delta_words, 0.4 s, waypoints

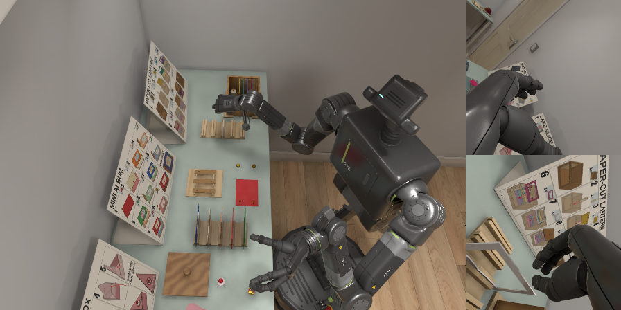R -28 1251 1214, -9 80 59, -100 -9 -3, 6, tips 14 36 125, 23 57 125, 6 57 125, -10 40 66, -21 39 60. L 66 898 374, -100 0 3, 3 5 100, 96, tips 15 12 123, 21 -106 124, 4 -106 125, -13 -107 122, -28 -104 102. Base. Camera 1393, 1 79 61, 100 -1 0

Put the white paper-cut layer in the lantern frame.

R right 1 down 4 away 1 tipaway 0t500500500i500500500m500500500r500500500l500500500 L right 1 away 1 tipaway 0t500500500i500500500m500500500 B500500500
